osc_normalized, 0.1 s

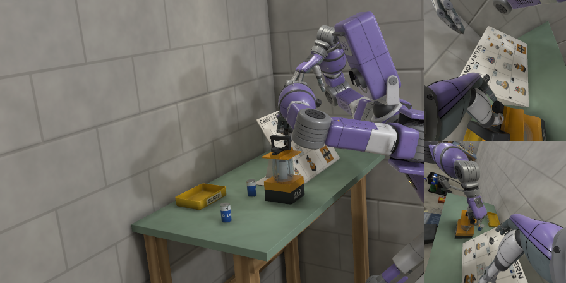R 302 -300 351, 0 0 -100, 94 34 0, 96, tips 15 -12 123, 21 106 124, 4 106 125, -13 107 122. L 413 -154 199, 17 1 -98, -7 100 0, 17, tips 15 -24 124, 15 -69 126, 6 -43 74, -10 -40 66. Base. Camera 592 1596 643, 5 -97 -23, -99 -3 -11

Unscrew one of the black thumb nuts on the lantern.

[0.000, 0.000, 0.000, 0.000, 0.000, 0.000, -1.00, 0.000, 0.000, 0.000, 0.000, 0.000, 0.000, 0.000, 0.000, 0.000, 0.000, 0.000, 0.000, 0.000, 0.000, 0.000, -0.001, -0.003, 0.088, 0.92, 0.000, 0.006, 0.000, 0.000, 0.000, 0.000, 0.000, 0.000, 0.000, 0.000, 0.000, 0.000, 0.000, 0.000, 0.000]
